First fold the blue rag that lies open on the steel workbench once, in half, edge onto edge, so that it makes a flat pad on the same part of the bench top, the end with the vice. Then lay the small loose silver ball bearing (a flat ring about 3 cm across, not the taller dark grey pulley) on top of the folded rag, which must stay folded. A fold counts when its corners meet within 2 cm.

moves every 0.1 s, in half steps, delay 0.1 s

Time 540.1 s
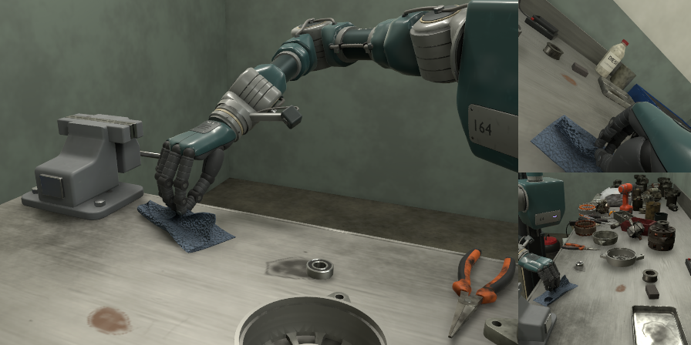C520 R469575421474592469441460430000t516544621i521557625m504554624r487551621l472553609e529526527

hold
hold
R505498499t501511496
R506498501t500506498i499493498m500499500r500503500l500503500
R508498502501502498500t499497501i499499499m500503501r500507500l500506500
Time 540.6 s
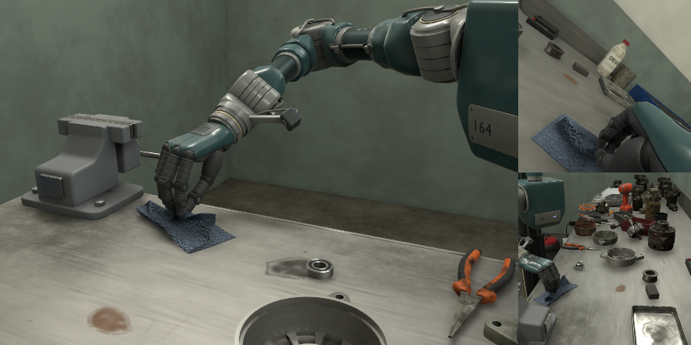C520 R469575421474591469441460430000t516544622i521557625m504554624r487551621l472553609e529526527

R510498503506504494500t499490502i500502500m500505501r500508500l500507500
R509494505512506491500t499486503i500506500m500509501r500510500l500507500
R510492506517508487500t500490502i500504500m500504500r500504500l500505500
R512484507519510483500t500491501i500507500m500507500r500507500l500508500
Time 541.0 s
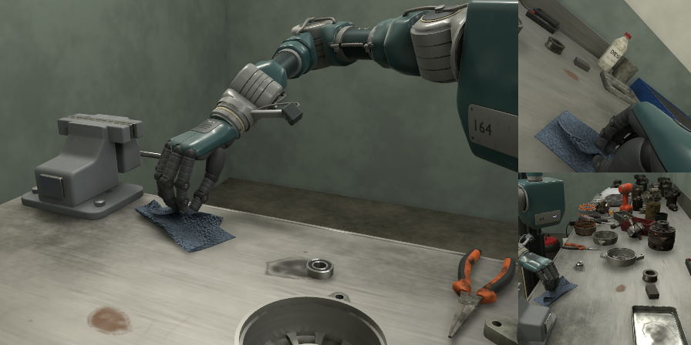C520 R471574423479595477436469430015t515532624i521561625m504562625r487562621l472562609e528525526

R512476507520510482500l500507500
R507464504521510480500
R501454503521508480500t500499500
R496452500519506483500
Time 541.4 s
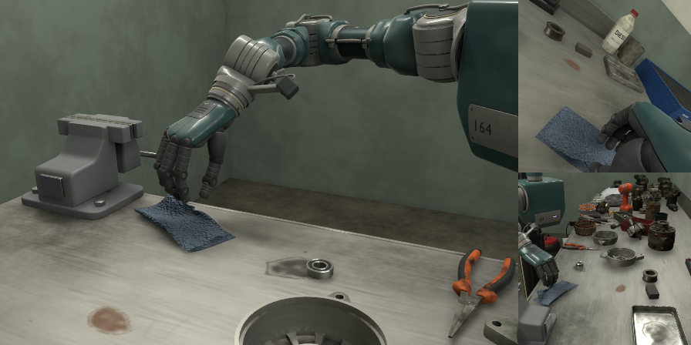C520 R473568425492599492427489432024t515527625i521566625m504566625r487567621l472569609e522524523

R492454498514504488500
R493466496508502491500e478484482
R497478498506502494500
R501488498
